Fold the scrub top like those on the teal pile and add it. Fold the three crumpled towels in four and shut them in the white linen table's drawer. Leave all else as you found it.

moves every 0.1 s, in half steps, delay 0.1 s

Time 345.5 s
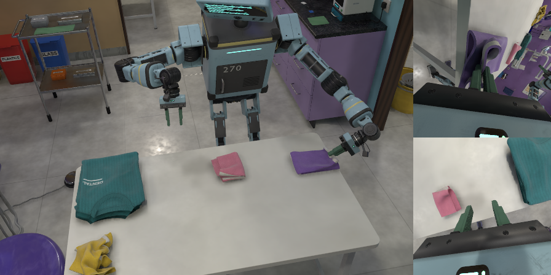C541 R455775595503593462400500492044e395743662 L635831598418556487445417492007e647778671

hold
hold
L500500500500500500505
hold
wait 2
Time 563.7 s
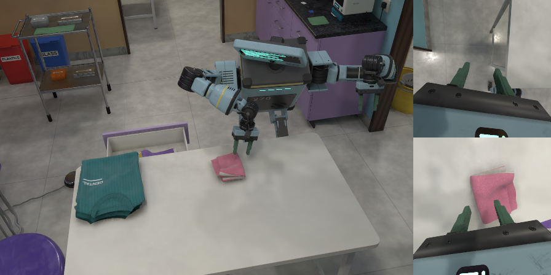C541 R528818591482595476404477483053e472745637 L677785624499593462400500502055e719779690

R492544497e487544485
R494544498e493534487
R496544498e497526490
R496542500
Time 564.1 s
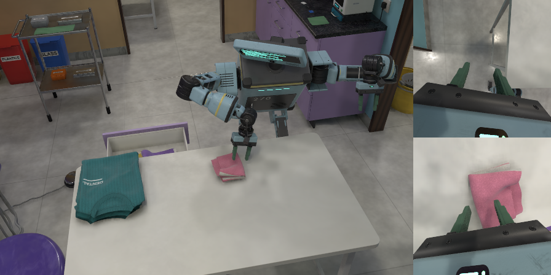C541 R527826590482595476404478484053e469753634 L676785624499593462400500502055e719779691

R498534500
R498524500
R498514500
hold
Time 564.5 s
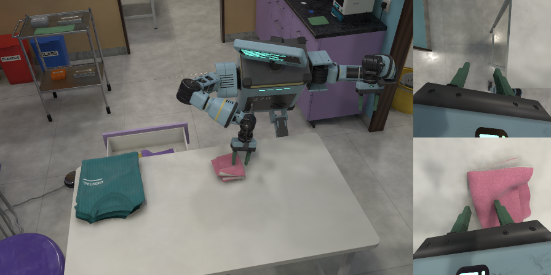C541 R526834590482595476404478484053e470757632 L677785624499593462400500502055e719779691

hold
hold
R502502500
hold
R500502500
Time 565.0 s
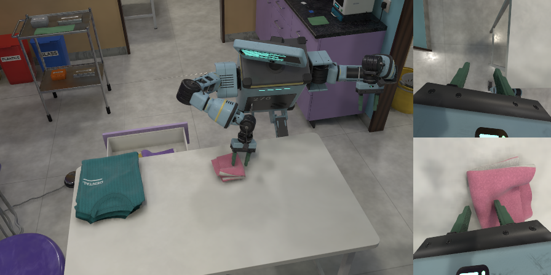C541 R526835590482595476404478484053e470757632 L676785624499593462400500502055e719779691

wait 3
R500502500
R500504500
hold
hold
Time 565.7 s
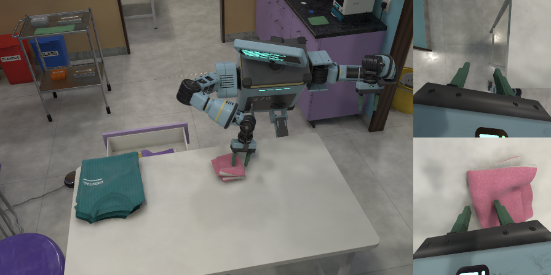C541 R526836590482595476404478484053e470757632 L676785624499593462400500502055e719779691

hold
R500502500
R500504498
hold
R500502500
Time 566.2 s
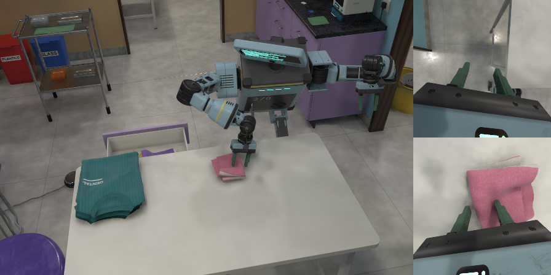C541 R526836590482595476404478484053e470758632 L676785624499593462400500502055e719779691

hold
hold
R500502500
R500504500
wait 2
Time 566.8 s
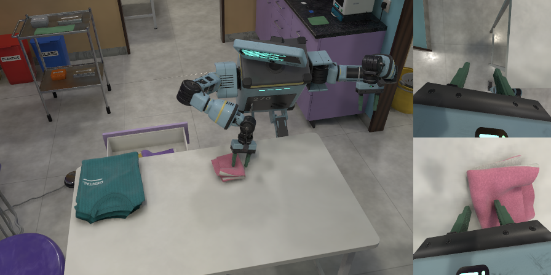C541 R526837590482595476404478484053e470758632 L676785624499593462400500502055e719779691

hold
R500502500e498510498
R500504500e494516498
Re494510500
hold
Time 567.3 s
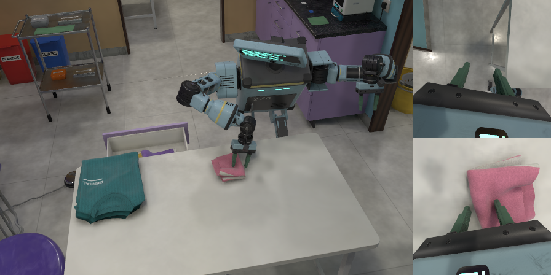C541 R526837590482595476404477484053e469759631 L677785624499593462400500502055e719779691

hold
R498504500500500500496
R496504500500500500491
R494502500
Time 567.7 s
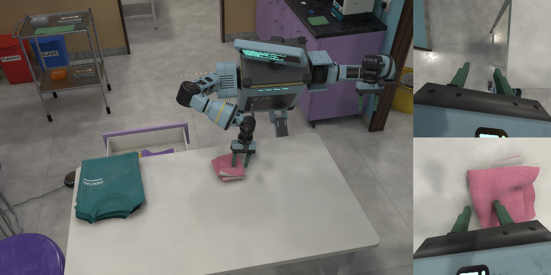C541 R526837590482595476404478484046e469760631 L677785624499593462400500502055e719779691

R494500500500500500495
R494502500
R494502498500500500495
R494502498
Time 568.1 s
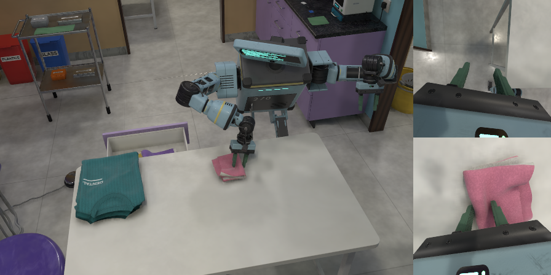C541 R525837590482595475404477484035e468760632 L677785624499593462400500502055e719779691

R494502500500500500496
R494502500
R494502500500500500495
R494502498
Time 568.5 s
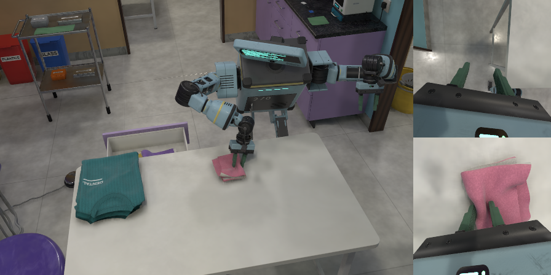C541 R524837590482595475404477483027e468760632 L677785624499593462400500502055e719779691

R494502498500500500495
R494502500
R494504500500500500494
R494504500
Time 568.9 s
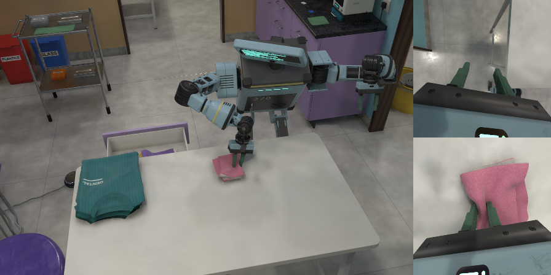C541 R523837589482595475404477483019e467760633 L677785624499593462400500502055e719779691

R494504500
hold
hold
R498504500502500500496
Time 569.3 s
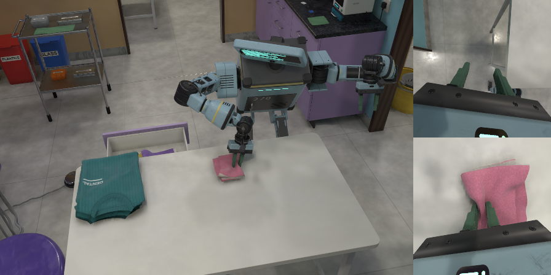C541 R523837589482595475404477483019e466760633 L677785624499593462400500502055e719779691

R498504500502500500509
hold
R498504500500502498491
hold
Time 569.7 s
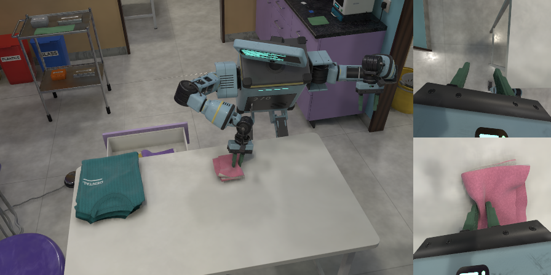C541 R522837589482595476404477483019e466760633 L677785624499593462400500502055e719779691

R498504500500500500500
hold
hold
R500504500500500500493
hold
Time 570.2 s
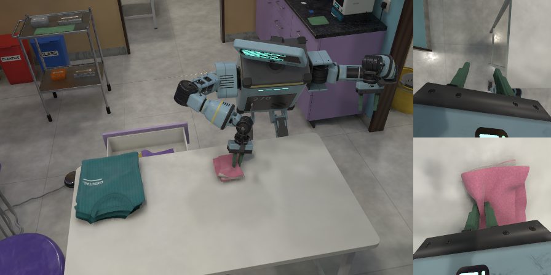C541 R522837589482595476404477483014e466760633 L677785624499593462400500502055e719779691

R500506500500500500494
R500506500500500500494
R498506500500500500494
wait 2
R498490500
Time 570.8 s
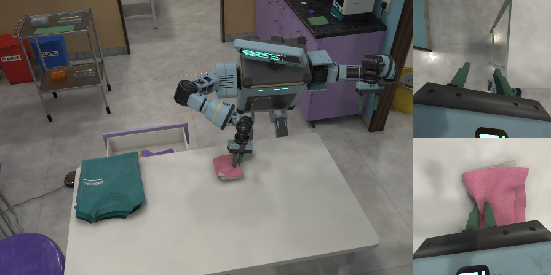C541 R522836589482595475404477483012e466759633 L677785624499593462400500502055e719779691

R494474498
R492454497
R488436495498500498500e484480521
R486428495496500498500e482480525
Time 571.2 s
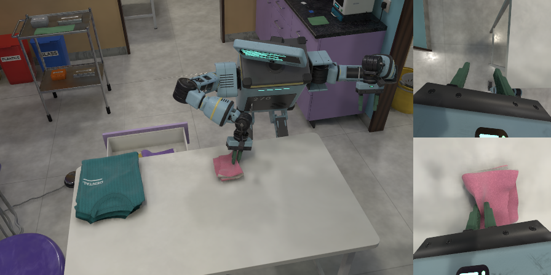C541 R521829589482595475404477483011e465757635 L676785624499593462400500502055e719779691

R482430495496500500500e482480525
R481430492496500500500
R477430490494500500500
R473434492494498500500
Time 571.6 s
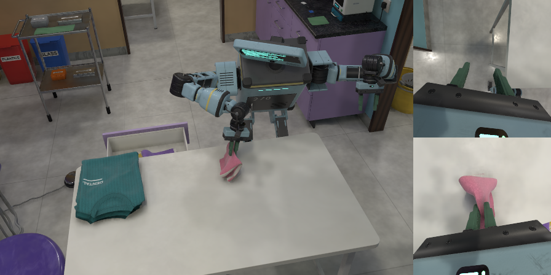C541 R517814587483595472404478484011e461753641 L676785624499593462400500502055e719779691

R468438493494498500500
R456448496494500500500
R446458498496500498500
R440462499496500496500e459516539
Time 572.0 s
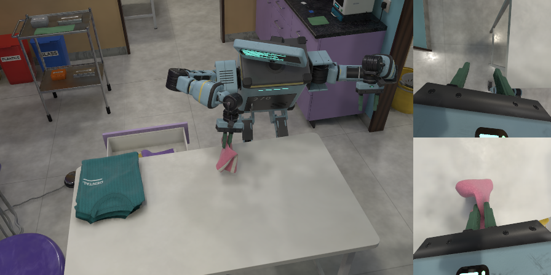C541 R509802586485593468404478484011e456750647 L677785624499593462400500502055e719779691

R440464501496498496500
R439470507
R441478515498500500500
R440488525
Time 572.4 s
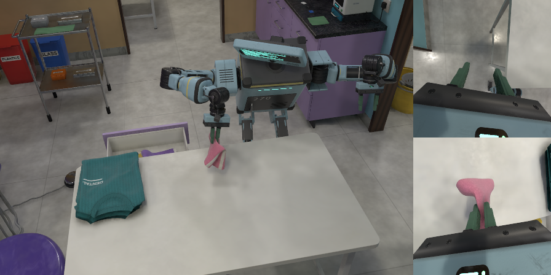C541 R498795586488593466403481483011e447753656 L676785624499593462400500502055e719779691

R437496533502502500500
R437500537
R439502537504500500500
R439500539
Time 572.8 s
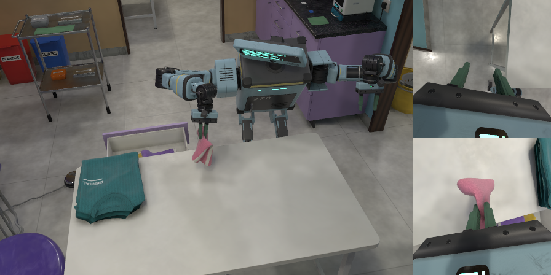C541 R483794593488593466403481484011e439758666 L676785624499593462400500502055e719779691

R437498537504502500500
R439500537
R439502537
R439500537504500502500
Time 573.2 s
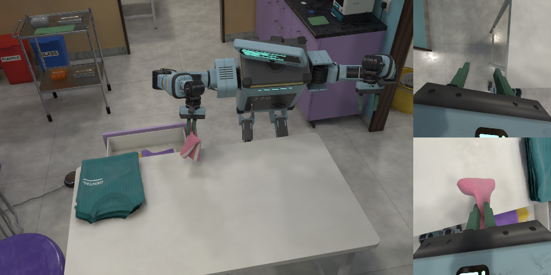C541 R469794601487594468403481484011e433767676 L676785624499593462400500502055e719779691

R443500536
R464500523
hold
hold
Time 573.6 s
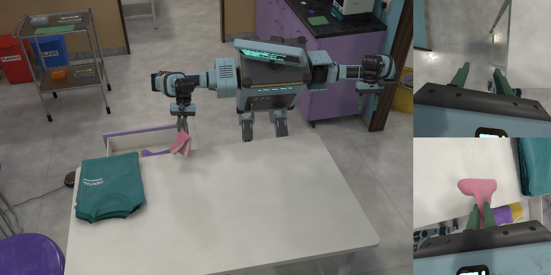C541 R459794607487594469403481483011e430775683 L676785624499593462400500502055e719779691

R500500498
hold
hold
R475500516
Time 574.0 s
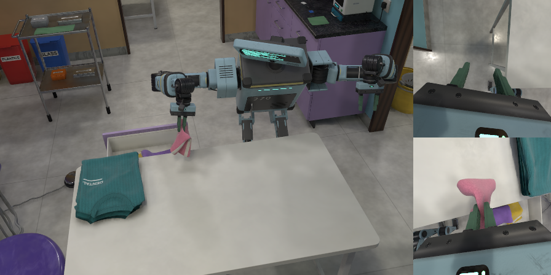C541 R459794607486594470403481483011e430775683 L676785624499593462400500502055e719779691

R449500532502502500500
R437502539504502500500
R440504541
R442510541504500502500
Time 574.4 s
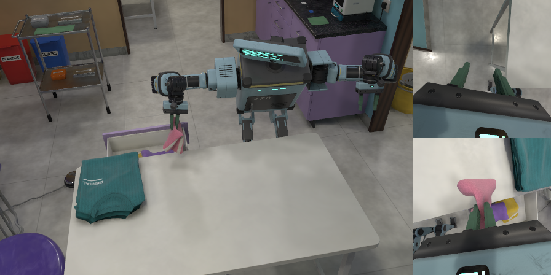C541 R449794613486595471403481483011e429781688 L676785624499593462400500502055e719779691

R444514544506502502500
R444516546506502502500e499532534
R444514546506502504500e498520544
R444516546506502504500e500514544 Le502496498
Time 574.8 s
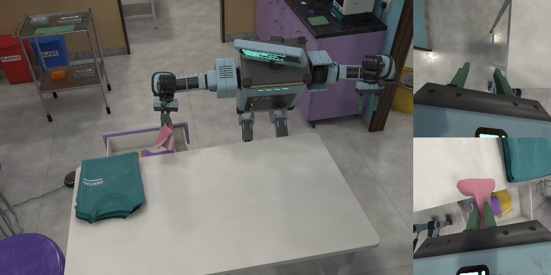C541 R437797622485595474403480484011e428790694 L676785624499593462400500502055e719779691

R446514546506502502500e503512542
R444514546506500502500e504512546
R444518546506500502500e505510543 Le500502498
R444518542504502502500e505504541
